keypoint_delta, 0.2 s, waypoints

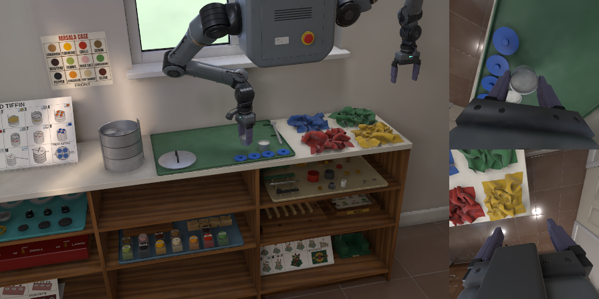R 776 697 2005, 0 100 0, 98 0 22, 94. L 56 908 1894, 0 100 1, -46 0 89, 55. Base. Camera 1822, -2 45 89, 100 4 0

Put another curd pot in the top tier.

R500500500 L455483483500500488500500512 B500500500
